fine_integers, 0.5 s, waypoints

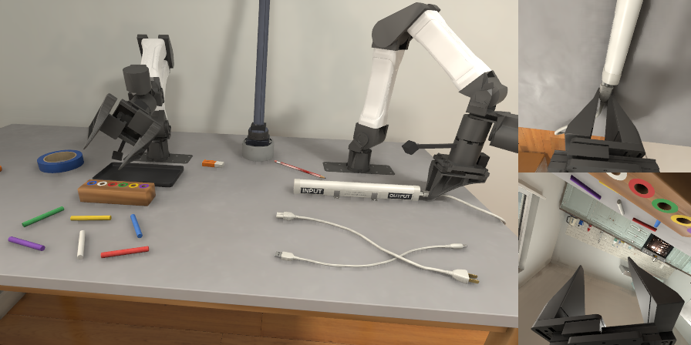R 349 -296 124, 98 3 -19, -14 78 -61, 75. L 232 437 19, 0 -7 -100, -100 1 0, 16. Camera 960 76 388, -90 -7 -42, -8 100 2
34927,-29556,12376,-6149,16785,-4638,7500,23231,43661,1947,21813,-21936,810,1618

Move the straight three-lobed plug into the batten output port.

34927,-29562,12376,-6147,16786,-4639,7500,23224,43660,1797,21838,-21955,800,616
